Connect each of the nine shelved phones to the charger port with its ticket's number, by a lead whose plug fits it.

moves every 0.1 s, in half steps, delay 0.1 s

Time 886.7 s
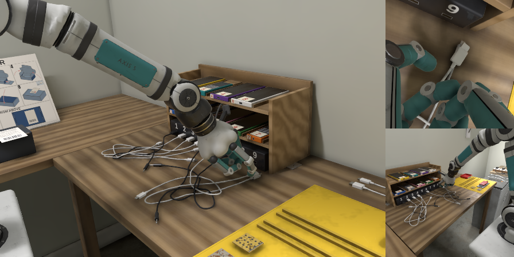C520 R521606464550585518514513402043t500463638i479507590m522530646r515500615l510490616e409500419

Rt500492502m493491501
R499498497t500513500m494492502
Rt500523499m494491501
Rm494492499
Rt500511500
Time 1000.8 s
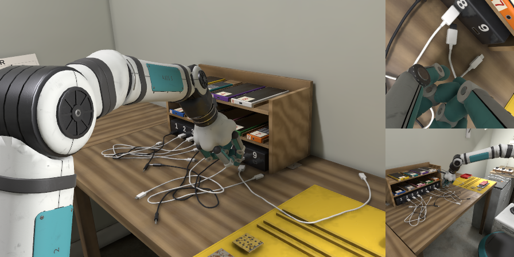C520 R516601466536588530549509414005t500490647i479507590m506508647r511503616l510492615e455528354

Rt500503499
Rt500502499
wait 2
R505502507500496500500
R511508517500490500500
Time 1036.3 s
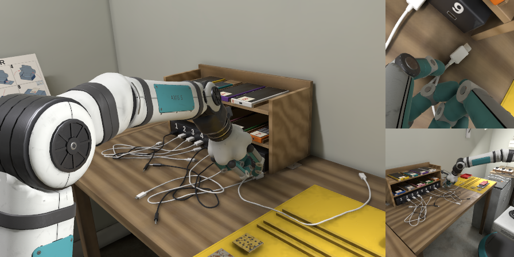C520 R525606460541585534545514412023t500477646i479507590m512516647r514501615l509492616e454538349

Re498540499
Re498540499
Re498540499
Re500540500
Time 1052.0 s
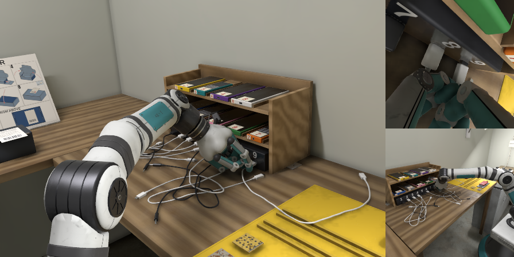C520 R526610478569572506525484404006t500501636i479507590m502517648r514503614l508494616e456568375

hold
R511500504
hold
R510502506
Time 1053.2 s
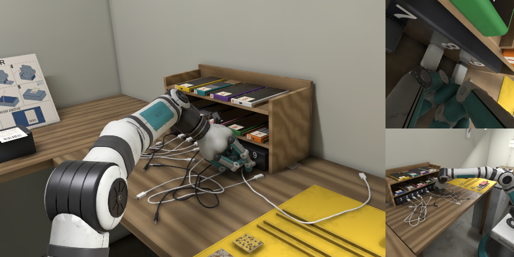C520 R526610478569572507526484405004t500500634i479507590m500516647r514503614l508494616e456568375

hold
Rt500499505
R511500504t500499501i501500503r499497498l501502498
R512500502503498502500t500498502m503494499
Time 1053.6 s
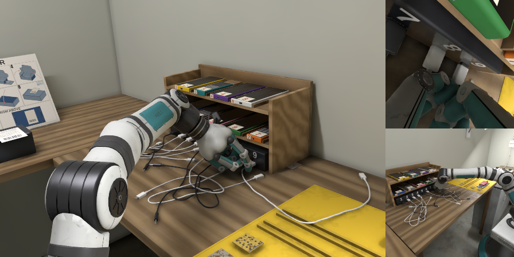C520 R525610478569572507525485404006t500502636i479507590m501517648r513504614l508495616e456568376

R512500500507498504500t500498501l501502498
R510498499507500504500t500497502r499497498
R509498500507500504500t500496503
R507498499508498507500m503494499
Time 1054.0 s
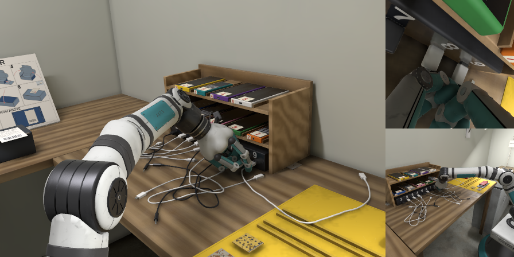C520 R526610478567574509526489404005t500501636i479507590m501517647r513504614l508495616e456567374

R508498498508498507500
R508498498509500505500
R506498497509500505500
R506498497508500507500
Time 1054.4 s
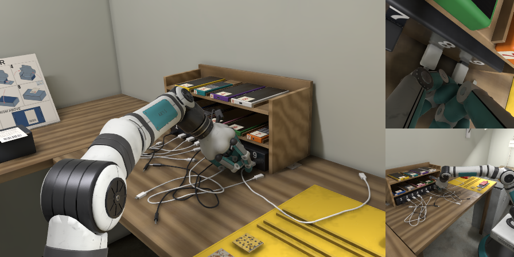C520 R526610478564576514526496404004t500500637i479507590m502516648r513504614l507494616e457566372

R505498496506500506500t500501499
R505498496505500503500
hold
Rt500502499
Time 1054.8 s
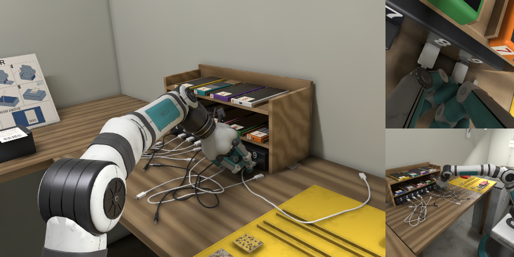C520 R526610477561577517526500404004t500499637i479507590m503516648r513504614l507494617e457565369

Rt500503498
Rt500498501m501501500
hold
Rm503500500
R503498499t500498501
hold
Rm503500500
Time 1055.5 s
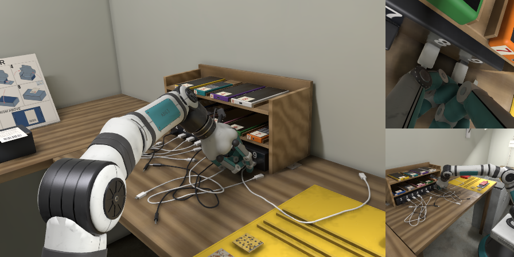C520 R526610477561577517526500404006t500499636i479507590m504517648r513504614l507494616e457565369

Rt500498501
hold
hold
hold
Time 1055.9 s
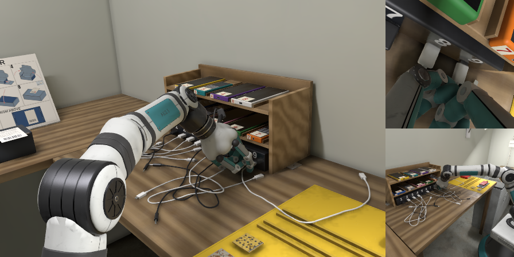C520 R526610477561577517526500404007t500498636i479507590m504518647r513504614l507494616e457565369

hold
hold
hold
Rt500498500m501501500
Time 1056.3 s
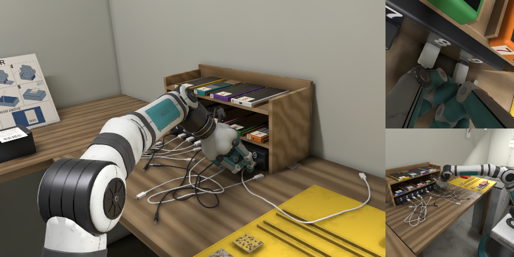C520 R526610477561577517526500404007t500498636i479507590m505518647r513504614l507494617e457565369

hold
Rt500498501m503500500
Rt500498501
Rm503500500
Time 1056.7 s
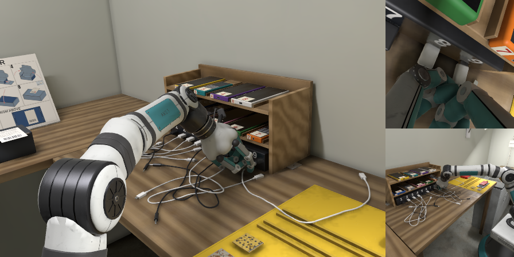C520 R526610477561577517526500404008t500497635i479507590m505519647r513504614l507494617e457565369

hold
hold
Rt500498501m503500500
hold
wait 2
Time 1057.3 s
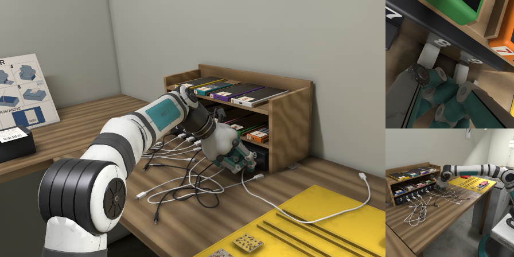C520 R526610477561577517526500404009t500497635i479507590m506520647r513504614l507494617e457565369

Rt500498500m501501500
Rt500498501m503500500
Rt500498501
Rt500498501m503500500
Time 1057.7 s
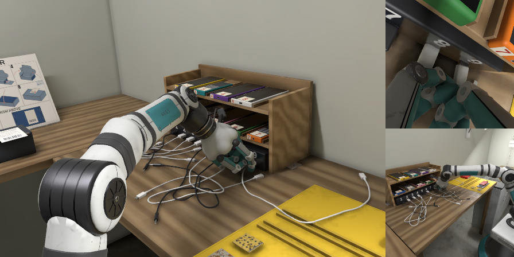C520 R526610477561577517526500404011t500495635i479507590m507521646r513504614l507494617e457565369

hold
Rt500498501m503500500
Rt500498501
Rt500498501m503500500
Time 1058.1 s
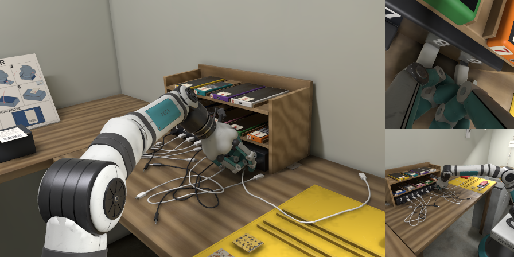C520 R526610477561577517526501404012t500495635i479507590m508521646r513504614l507494617e457565369

hold
Rt500498501m503500500
hold
Rt500498501m503500500
Rm503500500
R500500500503500502500
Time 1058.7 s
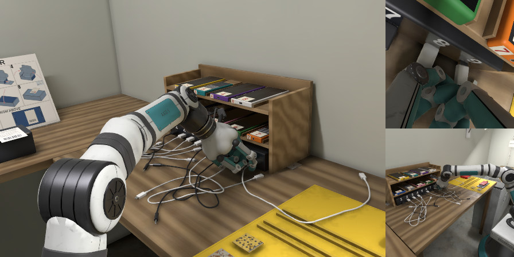C520 R526610477561577517526501404013t500495635i479507590m510522645r513504614l507494617e457565369

R498498499506500506500m504501501
R499498497508500507500t500498501
R499496497508500507500t500498501m504501502
R497496496508500507500m504501501
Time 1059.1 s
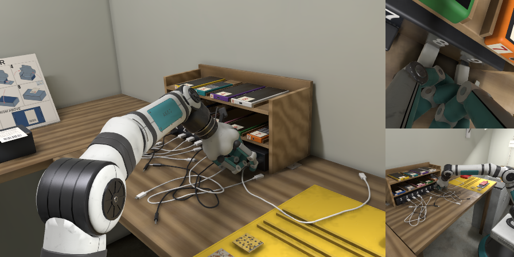C520 R526610477558579521526506404015t500494635i479507590m513523646r513504614l507494617e457564368

R497496498508500507500t500498501
R497496496509500505500t500498501
R497496496509500505500m501500500
R497496496508500507500t500498501
